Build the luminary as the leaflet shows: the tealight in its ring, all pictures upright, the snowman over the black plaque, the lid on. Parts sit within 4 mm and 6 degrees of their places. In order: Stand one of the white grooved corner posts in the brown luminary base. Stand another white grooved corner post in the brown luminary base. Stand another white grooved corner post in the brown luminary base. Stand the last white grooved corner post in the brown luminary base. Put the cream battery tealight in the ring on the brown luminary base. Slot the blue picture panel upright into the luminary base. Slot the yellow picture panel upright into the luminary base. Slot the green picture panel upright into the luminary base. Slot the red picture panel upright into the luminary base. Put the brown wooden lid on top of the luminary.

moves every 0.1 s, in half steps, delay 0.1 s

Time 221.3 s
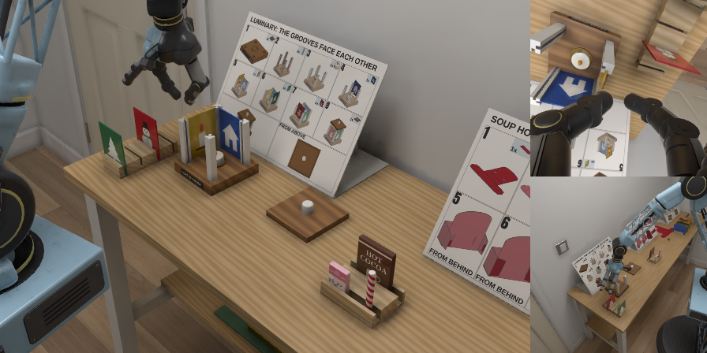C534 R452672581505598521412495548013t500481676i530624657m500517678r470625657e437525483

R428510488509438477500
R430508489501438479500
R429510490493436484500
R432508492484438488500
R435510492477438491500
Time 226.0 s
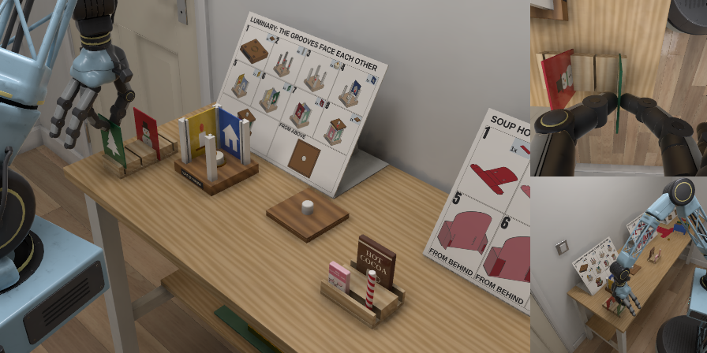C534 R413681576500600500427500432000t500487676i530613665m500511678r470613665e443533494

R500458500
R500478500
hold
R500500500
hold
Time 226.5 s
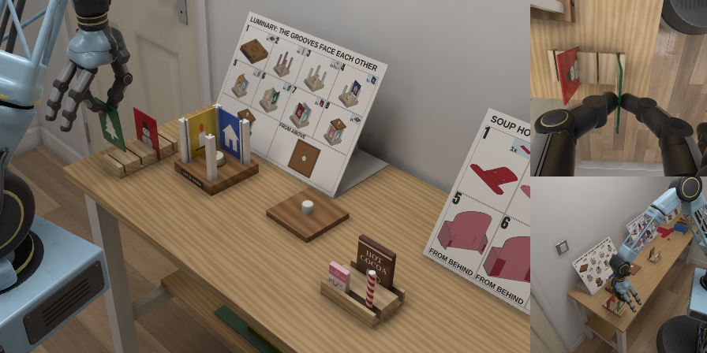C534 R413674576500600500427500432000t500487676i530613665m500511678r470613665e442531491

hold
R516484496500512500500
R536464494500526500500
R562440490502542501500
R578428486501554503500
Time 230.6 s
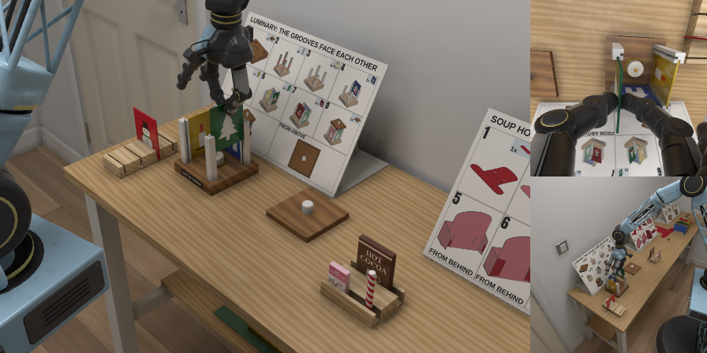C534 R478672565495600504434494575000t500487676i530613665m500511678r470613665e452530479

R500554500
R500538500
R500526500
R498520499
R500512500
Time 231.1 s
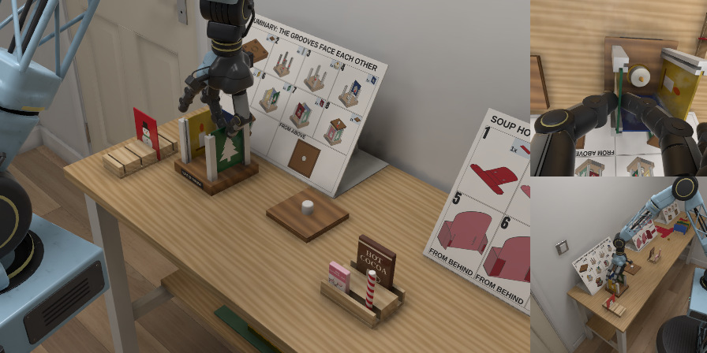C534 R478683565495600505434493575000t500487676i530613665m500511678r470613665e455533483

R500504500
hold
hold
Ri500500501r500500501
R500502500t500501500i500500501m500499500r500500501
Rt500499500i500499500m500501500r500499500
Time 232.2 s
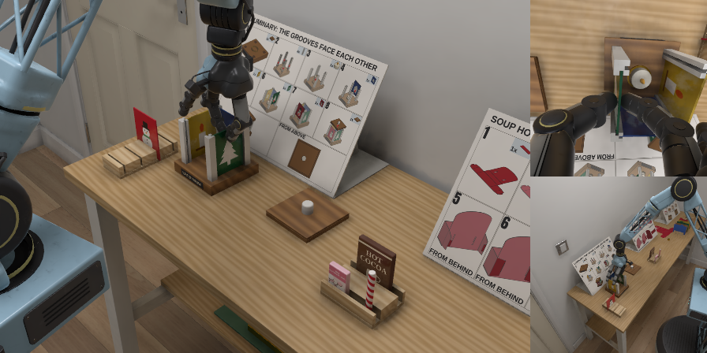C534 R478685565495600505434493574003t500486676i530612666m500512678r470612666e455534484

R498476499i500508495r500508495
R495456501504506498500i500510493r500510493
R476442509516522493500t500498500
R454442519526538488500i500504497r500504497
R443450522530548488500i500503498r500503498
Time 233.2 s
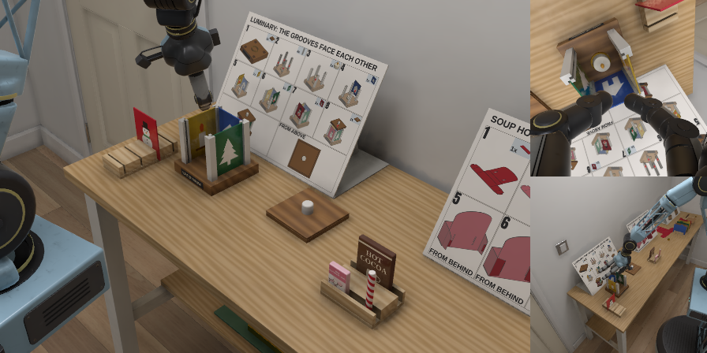C534 R461667573513594533478471593013t500480676i530623659m500517678r470623659e426518474

R439492529515550518500
R433500535508556526500i500503497r500503497
R434512537500556528500
R438520538490556529500
R438530538479556527500
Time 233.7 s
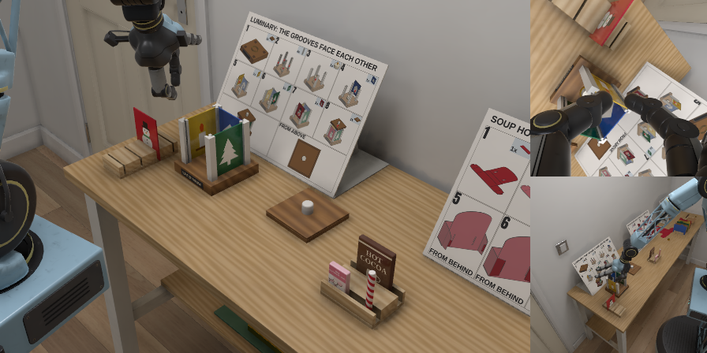C534 R446667581512594533527465590013t500480676i530623659m500517678r470622659e417519482

R437536539470556527500
R441540537465554523500
R448540532465548519500
R463542522474534512500
R481542512485518505500
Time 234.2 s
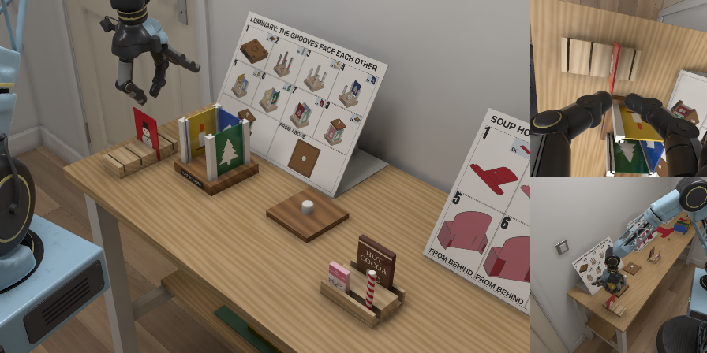C534 R431676589502600504570496572013t500480676i530622659m500517678r470622659e415530503

R493528503
hold
hold
hold
hold
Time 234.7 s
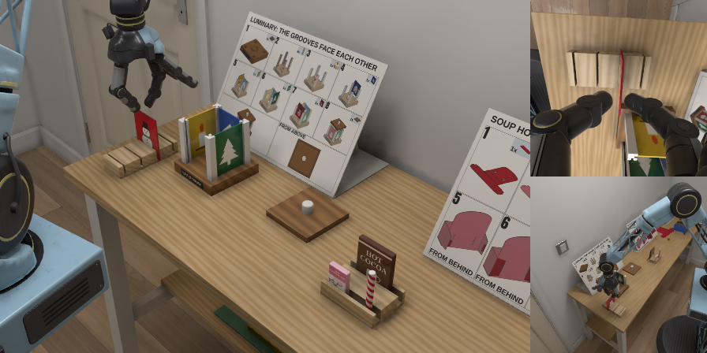C534 R430681590501600500573500568013t500480676i530622659m500517678r470622659e415532506

R501520503
R501538505
R501546505499502502500
R500536504
R500520500
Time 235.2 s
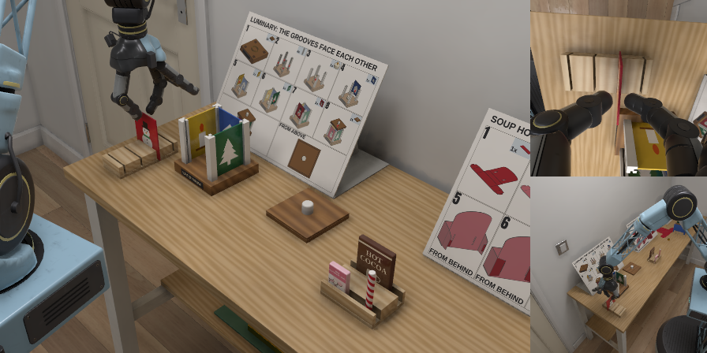C534 R430687591500600499573500568013t500480676i530622659m500517678r470622659e416536511

hold
hold
hold
hold
Rt500502500i500502498m500498500r500502498
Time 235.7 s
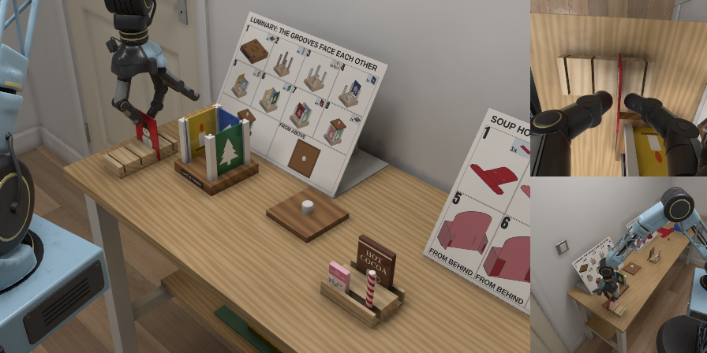C534 R430689591500600500573500568013t500480676i530622659m500517678r470622659e416537512

Rt500505500m500495500
Rm500495500
Rt500505500i500503497m500495500r500503497
Rt500505500m500495500
Rt500505500m500495500
Rt500502500m500499500
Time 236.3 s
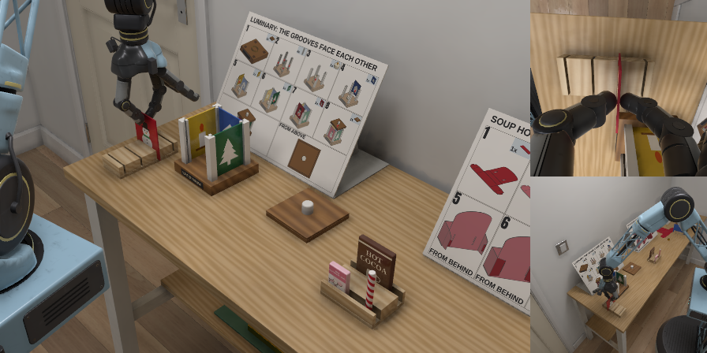C534 R430689591500600500573500568001t500487676i530621660m500511679r470621660e416537512

Rt500502499i500502498m500496498r500502498
Ri500500499r500500499
Rt500503499i500499501m500494498r500499500
hold
Ri500501499r500502498
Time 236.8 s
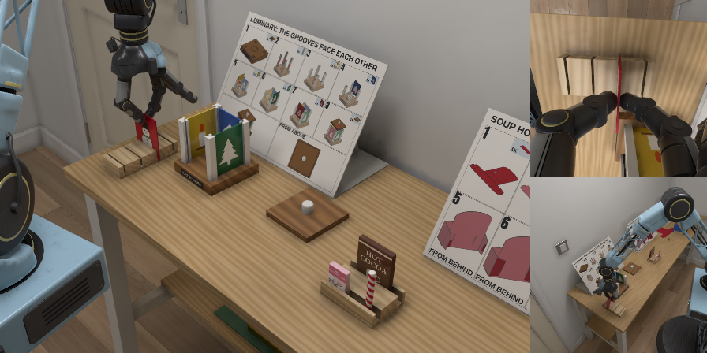C534 R430689591500600500573500568000t500487676i530618663m500510678r470615665e416537512

hold
hold
Ri500498501r500504497
Ri500497502
R500496500i500496503
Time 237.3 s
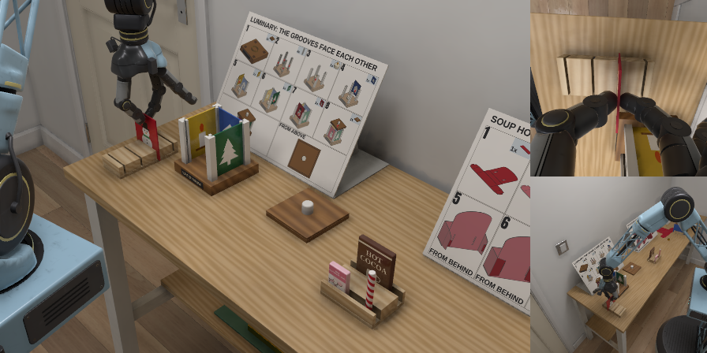C534 R430689591500600500573500568000t500487676i530616664m500510679r470615665e416537512

R500482500
R500464500
R499446497
R499440497
R500444500
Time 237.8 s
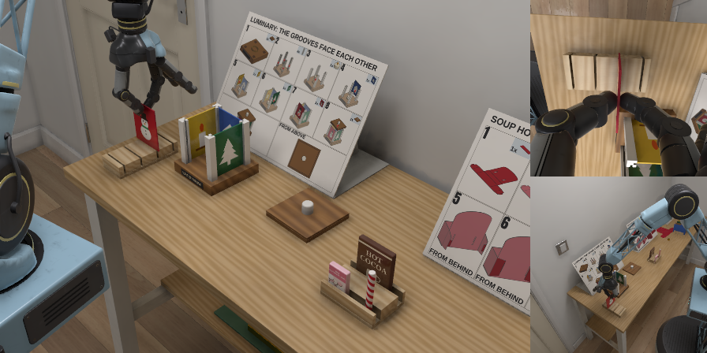C534 R430680591500600500573500568000t500487676i530614666m500510679r470617664e415532506

R500458500
R500478500
R500492500
hold
hold
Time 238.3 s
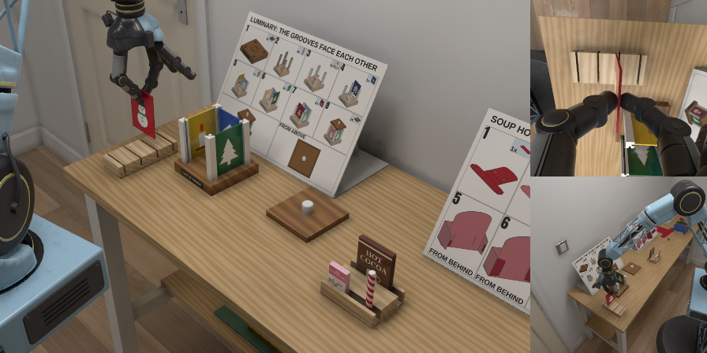C534 R430674591500600500573500568000t500487676i530614666m500510679r470617664e414530504

hold
R509482493
R518462485501500498500
R531436474
R541420466501502498500
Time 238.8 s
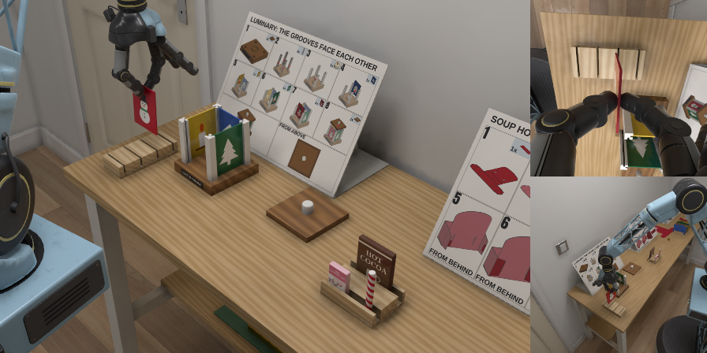C534 R433667589501600500573499568000t500487676i530614666m500510679r470617664e414527498

R553412457501502498500
R562412451502502497500
R571422442502502497500
R579440438502502497500
R580472436502502497500
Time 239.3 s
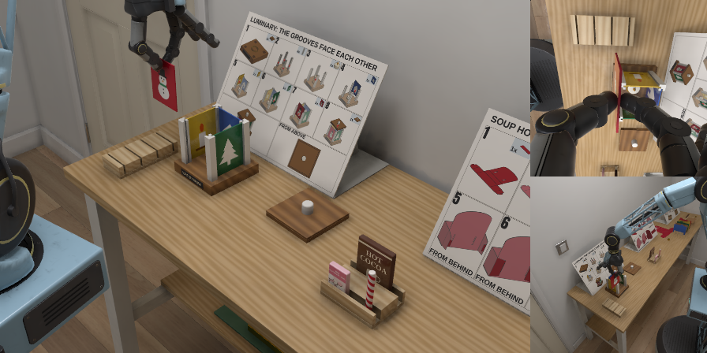C534 R449648576503600503574496567000t500487676i530614666m500510679r470617664e415518480

R571498442502502497500
R551516458
R534520474501500498500
R517514487
R506506494499500497500
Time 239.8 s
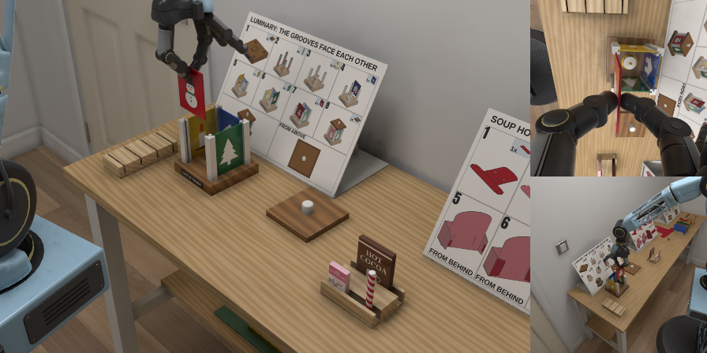C534 R461650566505600505575493566000t500487676i530614666m500510679r470617664e417517475

hold
hold
hold
R502512501
R502526501500502500500
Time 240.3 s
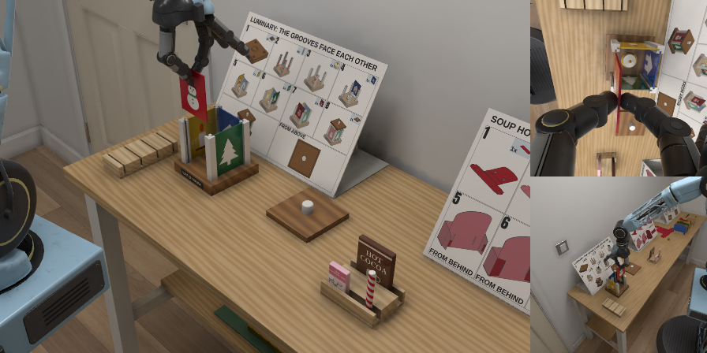C534 R461650566506600504575493566000t500487676i530614666m500510679r470617664e417517476

R502532501
R500526500
R500520500502500501500
R500518500
R500514500
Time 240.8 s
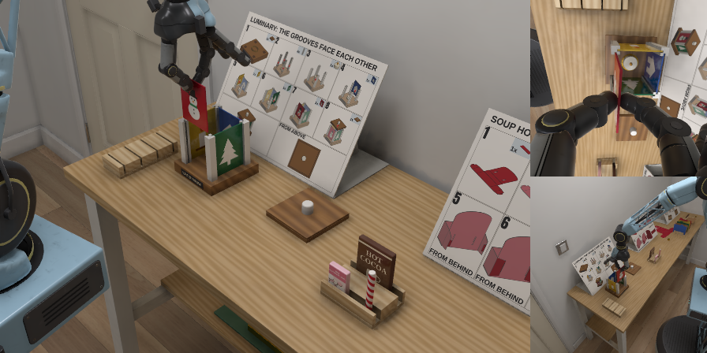C534 R461656567505600505575493565000t500487676i530614666m500510679r470617664e418518479

R500510500
R500510500
R500512500
R500510500
hold
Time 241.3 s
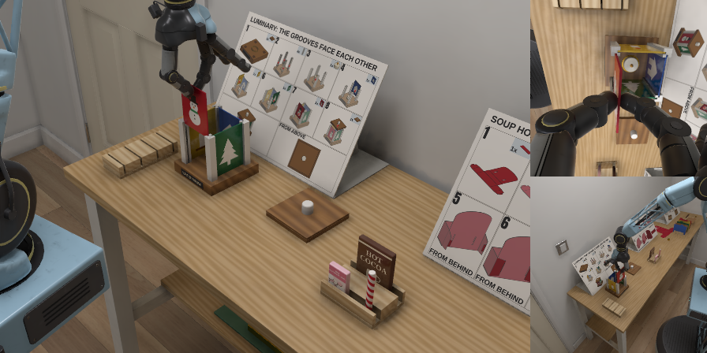C534 R461660567505600505575493565000t500487676i530614666m500510679r470617664e419519480

hold
hold
R500520500
R500542500
R500564500
R501570498
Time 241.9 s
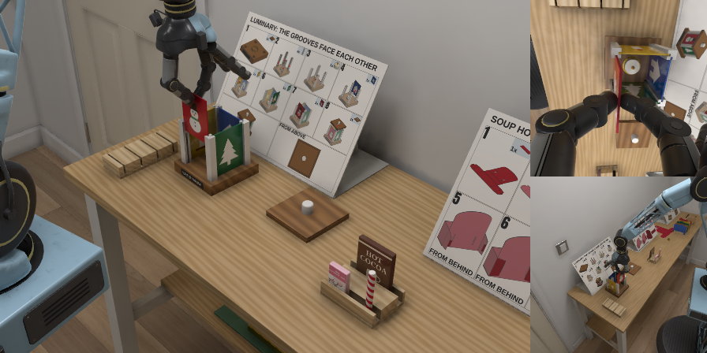C534 R461667567505600505575493565000t500487676i530614666m500510679r470617664e421521485

R499572497500498500500
R500568500
R500556500
R500540500
R501526498
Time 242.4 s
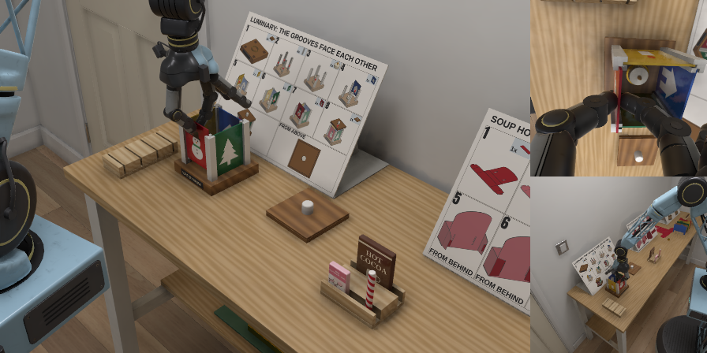C534 R461682567505600504575493566000t500487676i530614666m500510679r470617664e425526494

R500520500
R500512500
R500504500
hold
hold
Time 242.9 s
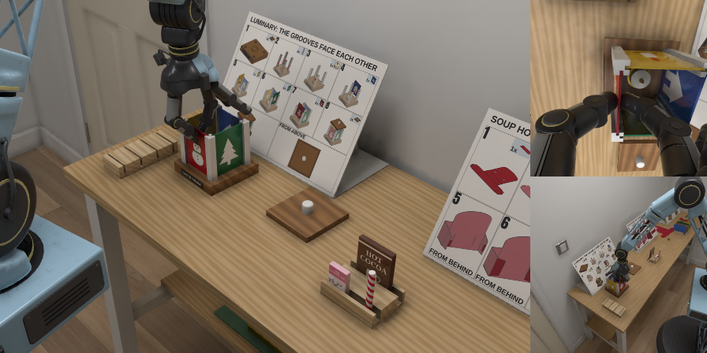C534 R461685566505600505575493566000t500487676i530614666m500510679r470617664e426527495

hold
R500502500t500502499m500498499
R500504500t500501500m500499500r500501500
R500502500t500499500m500501500
hold
R500498500t500498500m500501500r500500501
R500496500t500498500m500501500r500498502
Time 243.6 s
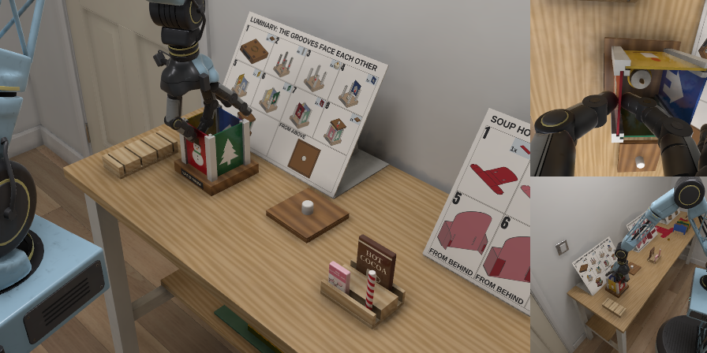C534 R461685566505600505575493566002t500486676i530614666m500512679r470618663e426528495

Rt500495500i500501500m500505500r500500501
R502492501t500492500i500506496m500508500r500504497
R503474499t500490499i500508494m500510499r500506495
R511452502500502500500t500489499i500507494m500511499r500506495
R542436508502512501500t500490500m500510500r500505496
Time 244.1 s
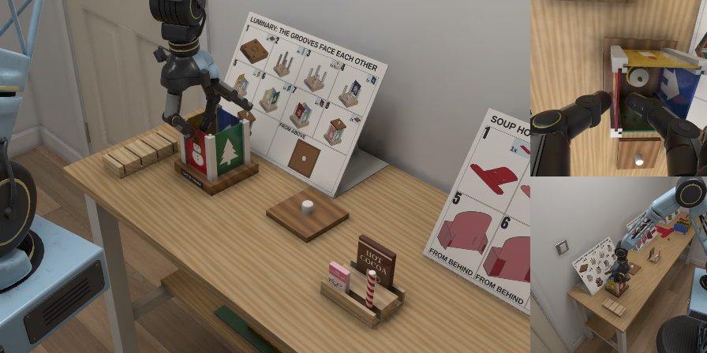C534 R462680567505600505575493566022t500476676i530621660m500522678r470621660e425526492

R579432519506522501500t500493500i500503497m500507500
R610434523508532502500i500502498r500502498
R621438519509536501500i500502498r500502498
R626444512509540501500r500503497
R626450500511544502500
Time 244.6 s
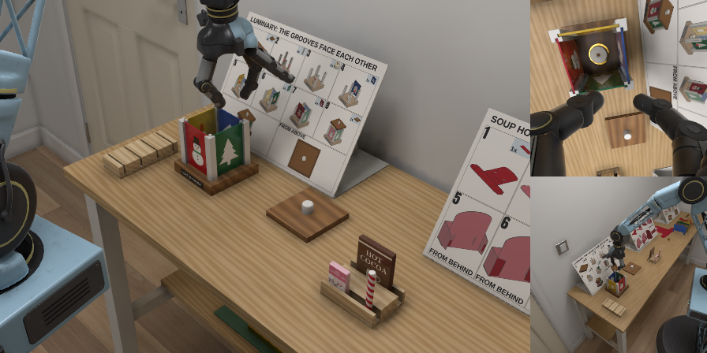C534 R484665571506599509588491546035t500470676i530624657m500528678r470622660e429525489

R628466476513550505500
R622486452516556505500
R603516421516556505500
R577540402515554506500
R549560387515548506500
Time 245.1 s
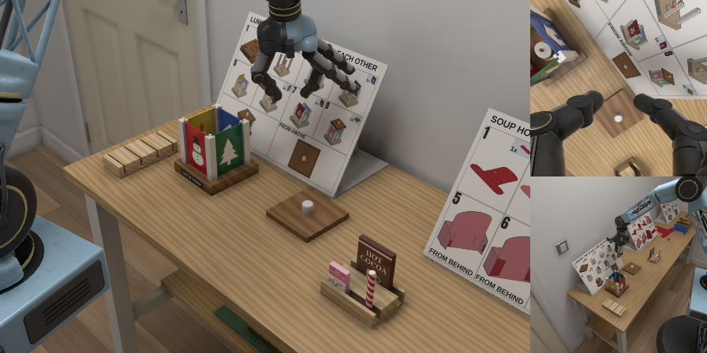C534 R514663558507598518600493497036t500469676i530625657m500529678r470622659e440526484

R532572384513542505500
R516584391510534506500
R510594406509528505500
R505606433505520503500
R502608462502512501500
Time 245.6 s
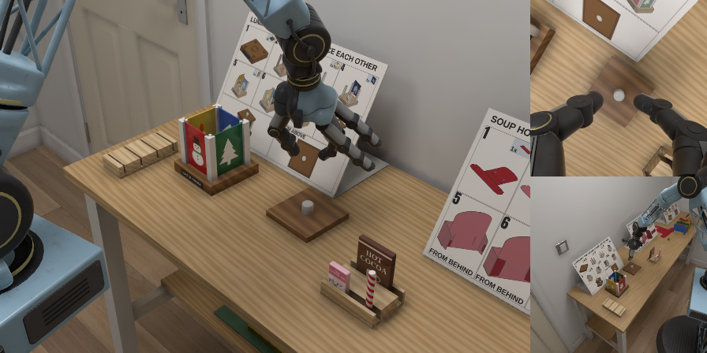C534 R519685533508597524595500468036t500469676i530625657m500529678r470622659e452528477

R500590484
R500564493500502500500
R499530497
hold
hold
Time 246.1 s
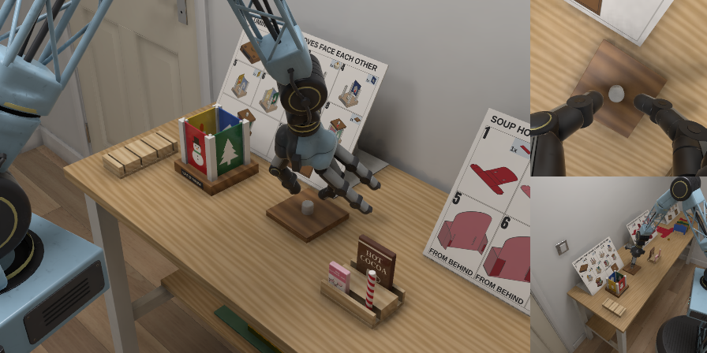C534 R519699531509597524594500466036t500469676i530625657m500529678r470622659e461535479

hold
hold
R498516503
R497530505
R498538503
R499534502
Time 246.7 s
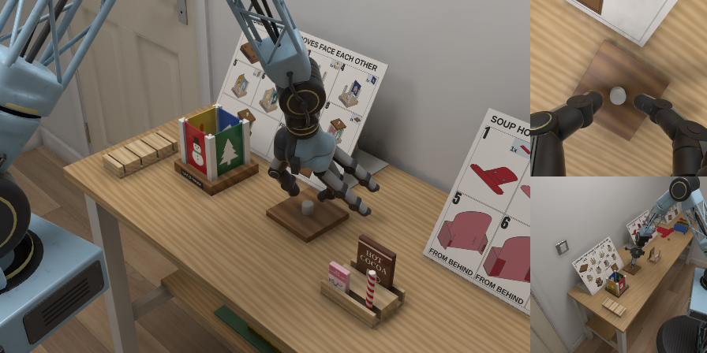C534 R519703532509597524594500466036t500469676i530625657m500529678r470622659e465537480

R498528499
R500524500
hold
R500504500
hold
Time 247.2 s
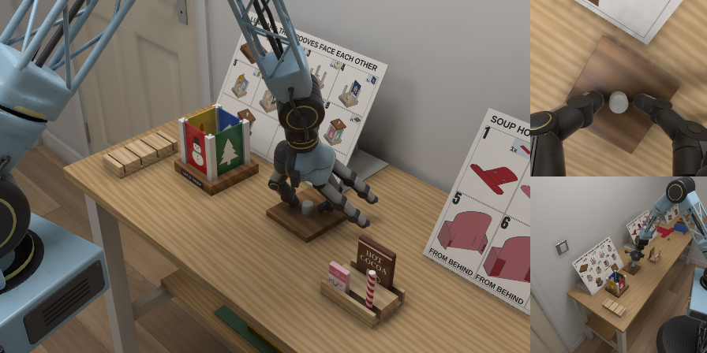C534 R519708532509597524594500466036t500470676i530625657m500529678r470622659e468540480

hold
Rt500501500m500498500r500503497
Rt500504500m500495500
hold
Rt500504500m500495500r500503497
Rt500504500m500495500
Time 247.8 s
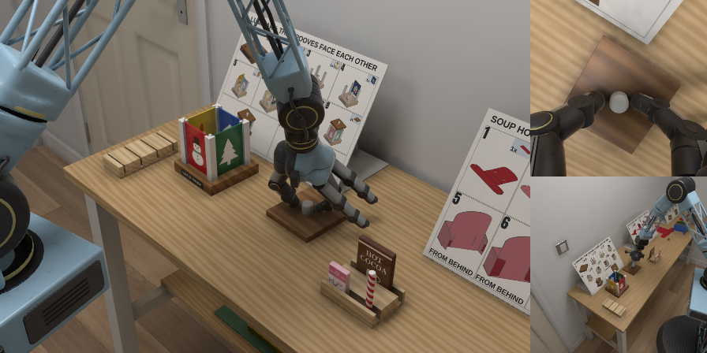C534 R519708532509597524594500466029t500472676i530625657m500524678r470622660e468540480

Rt500504500m500495500
Rt500504500m500495500
Rt500505500m500500499
hold
Rt500505500m500501500
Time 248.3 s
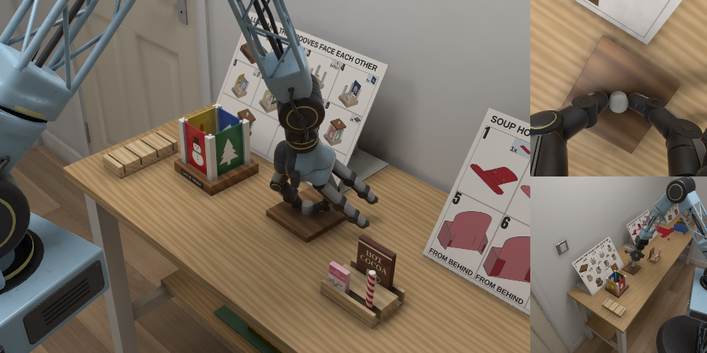C534 R519708532509597524594500466021t500477676i530625657m500522678r470621660e468540480

Rt500505500
Rt500502499m500497499
Rt500506497i500495504m500489496r500501499
Rt500510496i500493506m500482493r500497502
Rt500512495i500493506m500480492r500493505
Rt500512496i500492506m500481493r500493505
R500496500t500508498i500492506m500487496r500496503
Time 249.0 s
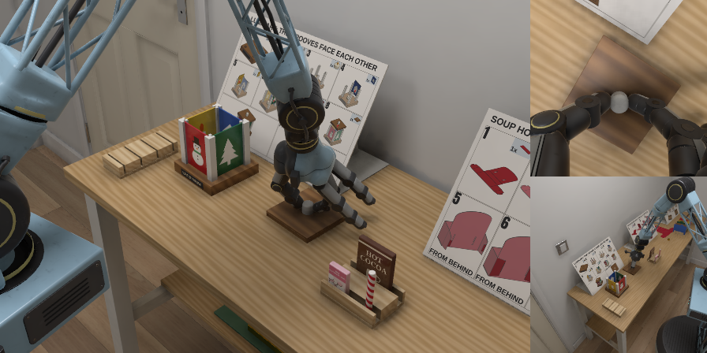C534 R519709532509597524594500466017t500479675i530618662m500520677r470612668e468540480

R498478499t500505499i500492506m500493498r500499501
R500456500i500492505
R500442500i500492505r500501499
R500446500t500506498i500492505m500491497
R500466500t500507497i500492505m500489496
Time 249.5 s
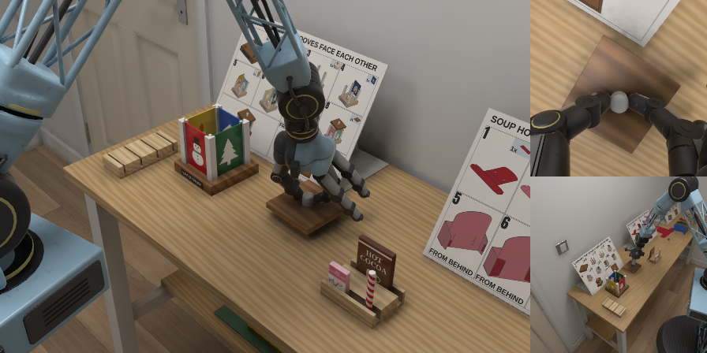C534 R519700531509597525594500466018t500479676i530606671m500520678r470608670e461534479

Rt500509497m500487495r500497502
Rt500510496m500485494r500495503
Rt500511496i500499500m500483494r500496502
Rt500512495m500481492
R495490504i500499500r500498501
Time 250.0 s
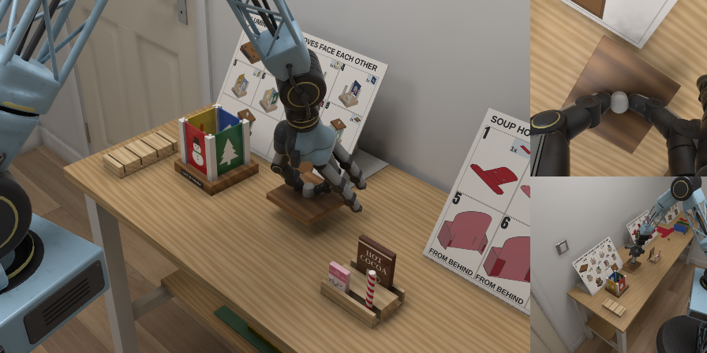C534 R519697531509597524594500466017t500479675i530599675m500520678r470604673e460534479

R486474512t500513495i500497501r500496502
R474452524m500481493
R461432535
R450418545i500498501r500497501
R442410551
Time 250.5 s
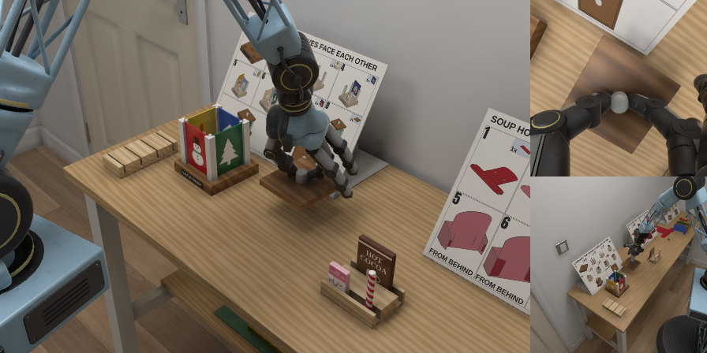C534 R513687537509597525594500466017t500480675i530596676m500520677r470600674e447527479

R436412557r500497501
R433418562r500497501
R427430568497498501500
R419446573
R418468575
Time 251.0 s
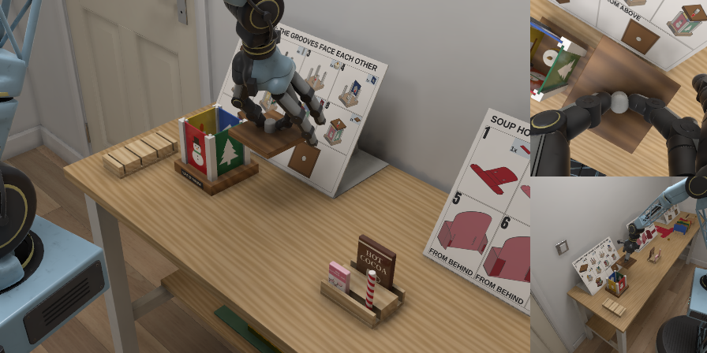C534 R496667552509597524594499466017t500480675i530594677m500520677r470595676e427520479

R423486571
R437500558
R454506542
R472506523
hold
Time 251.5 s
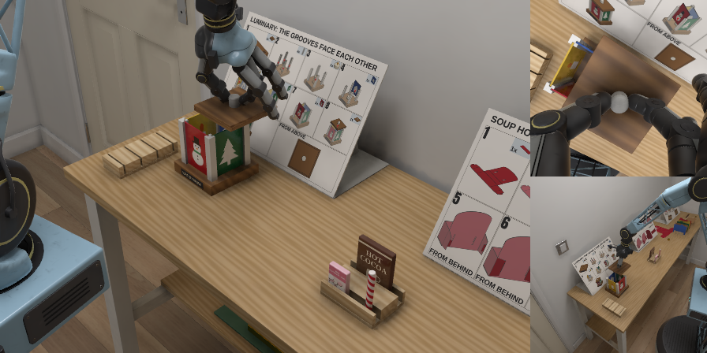C534 R480665566509597523594499467017t500480675i530594677m500520677r470595676e420520483

hold
R500500500
hold
R500500500
hold
